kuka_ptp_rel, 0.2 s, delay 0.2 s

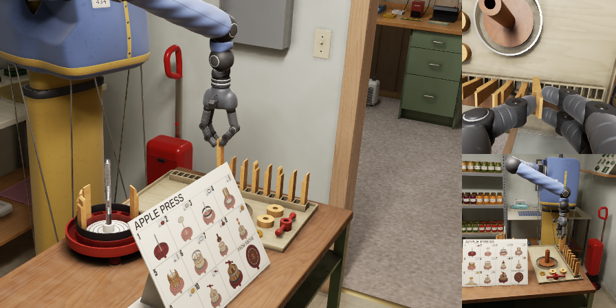R joints 100 18 -115 113 -65 0 -14, 635 21 195, 0 2 -100, -95 -30 -1, 3, tips 0 -13 176, 15 12 178, -15 12 178. Torso joints 846. Camera 1909 -1496 948, -58 72 -37, 77 64 5

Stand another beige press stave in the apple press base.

PTP_REL {A1 1.09, A2 3.79, A3 -1.60, A4 -1.99, A5 1.17, A6 2.27, A7 -8.43}
GRIP(0.0)
